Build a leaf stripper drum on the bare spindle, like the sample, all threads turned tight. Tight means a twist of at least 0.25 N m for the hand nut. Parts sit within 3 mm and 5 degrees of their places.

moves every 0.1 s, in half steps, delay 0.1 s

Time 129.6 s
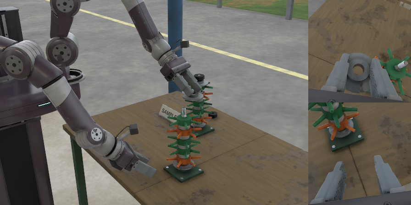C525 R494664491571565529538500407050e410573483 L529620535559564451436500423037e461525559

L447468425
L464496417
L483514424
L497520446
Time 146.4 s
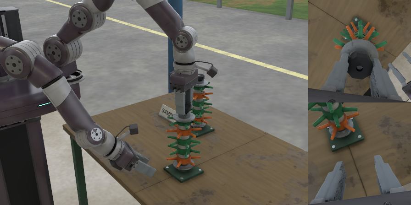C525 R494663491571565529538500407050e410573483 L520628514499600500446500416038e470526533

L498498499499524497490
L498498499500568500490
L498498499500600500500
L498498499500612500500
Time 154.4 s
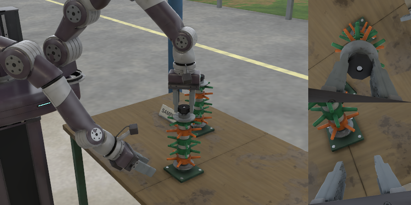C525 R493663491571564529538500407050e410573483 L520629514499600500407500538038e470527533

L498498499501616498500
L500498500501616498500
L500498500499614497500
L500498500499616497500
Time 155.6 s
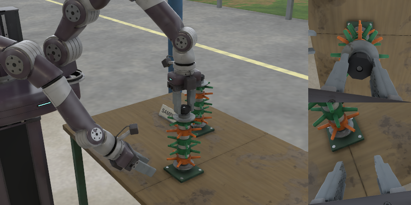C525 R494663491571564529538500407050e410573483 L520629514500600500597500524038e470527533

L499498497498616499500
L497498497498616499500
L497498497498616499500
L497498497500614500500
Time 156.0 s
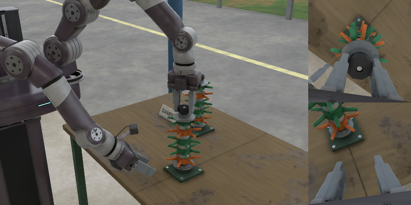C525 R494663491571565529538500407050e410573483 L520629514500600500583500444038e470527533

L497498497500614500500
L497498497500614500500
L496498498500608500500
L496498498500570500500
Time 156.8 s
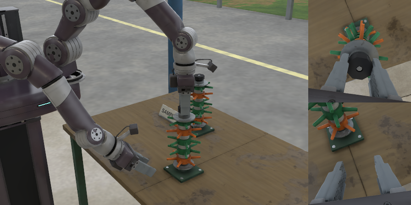C525 R494663491571565529538500407050e410573483 L520629514500600500503500400038e470527533

L496498498500498500514
hold
hold
hold
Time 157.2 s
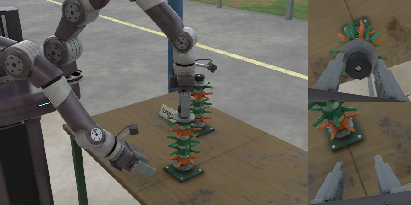C525 R494664490571564529538500407050e410573483 L520629514500600500504500400052e470527533

L497496503498492499500
L497496501498456499500
L496498500500418500500
L496498500500396500500
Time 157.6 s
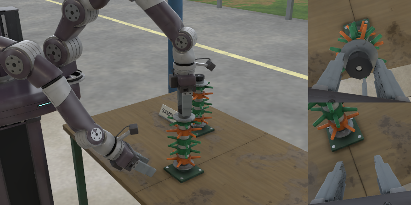C525 R494663491571564529538500407050e410573483 L520629514500600500534500406052e470527533

L497498501500392500500
L497498501500392500500
L497498501500392500500
L497498501500392500500
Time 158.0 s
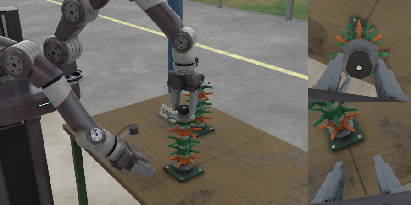C525 R494663491571564529538500407050e410573483 L520629514500600500586500448052e470527533

L497498501500392500500
L496498500500392500500
L496496498498392499500
L497496501498392499500
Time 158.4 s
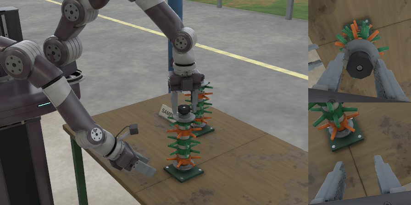C525 R494663491571565529538500407050e410573483 L520629514500600500597500524052e469527533

L497498501499392502500
L497498501499392502500
L497498501500392500500
L497498501500392500500
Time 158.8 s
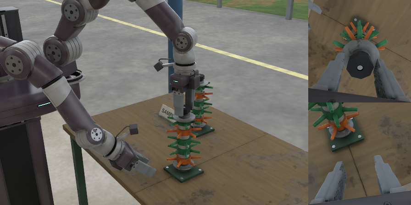C525 R494663491571565529538500407050e410573483 L520629514500600500543500590052e469527533

L496498500498392499500
L496498500498394499500
L497498501500392500500
L498496499500392500500
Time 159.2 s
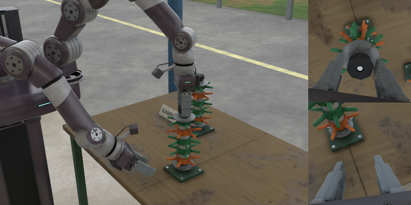C525 R493663491571564529538500407050e410573483 L520629514500600500467500594052e469527533

L497498501500392500500
L496498500498392499500
L496498500498392499500
L497496501500392500500
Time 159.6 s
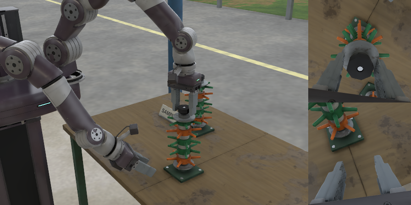C525 R494664491571565529538500407050e410573483 L520629514500600500414500552052e469527533

L497496501500392500500
L497498501498392499500
L497498501498392499500
L497496501500392500500
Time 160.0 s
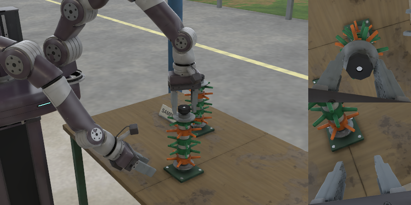C525 R494663491571564529538500407050e410573483 L520629514500600500403500476052e469527533

L498496499500400500500
L498498499500436500500
hold
L496498500500496500500
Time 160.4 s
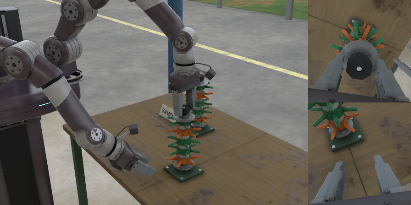C525 R494663491571564529538500407050e410573483 L520629514500600500432500427052e469528533

L496498500500500500460
L497498501500500500460
L497496501500500500460
hold
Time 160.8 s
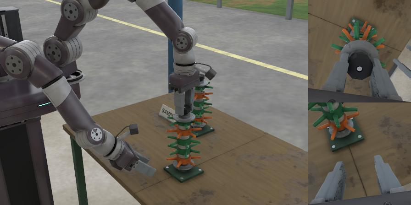C525 R494663491571565529538500407050e410573483 L520629514500600500432500426038e469528533

L496496500498508499500
L496496500500548500500
L496498500500590500500
L496498500500610500500
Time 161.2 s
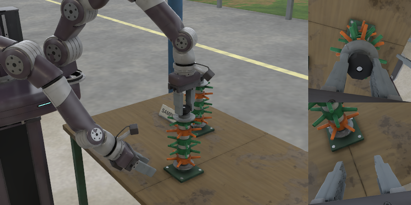C525 R494664491571565529538500407050e410573483 L520629514500600500418500443038e469527533

L497498501500614500500
L497498501501614498500
L497498501501616498500
L497498501501616498500
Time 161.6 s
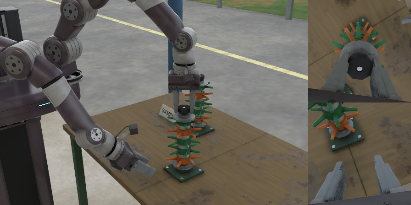C525 R493663491571564529538500407050e410573483 L520629514500600500405500532038e469528533

L498498499501616498500
L498498499501614498500
L500498500501616498500
L500498500501616498500
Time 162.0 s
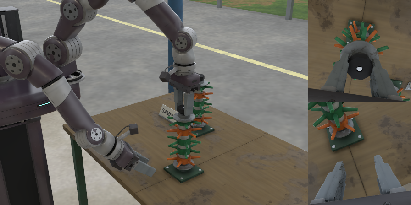C525 R493663491571564529538500407050e410573483 L520629514499600500451500587038e469528533

L500498500501616498500
L500498500499616497500
L501498498499614497500
L499498497499616497500
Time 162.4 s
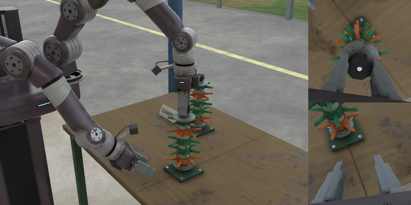C525 R493663491571564529538500407050e410573483 L520629514499600500532500595038e469528533

L499498497499616497500
L499498497499614497500
L499498497499616497500
L499498497498616499500
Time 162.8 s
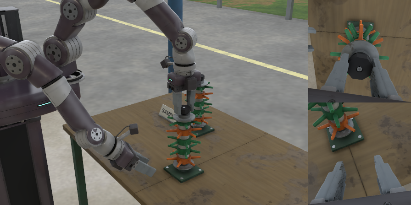C525 R494663491571565529538500407050e410573483 L520629514500600500592500539038e469528533

L499498497498614499500
L497498497498616499500
L497498497498616499500
L497498497498616499500
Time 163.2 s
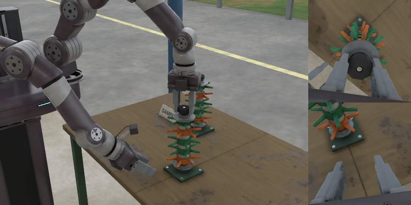C525 R494663491571565529538500407050e410573483 L520629514500600500591500458038e469528533

L497498497500614500500
L497498497500614500500
L496498498500608500500
L496496498500568500500
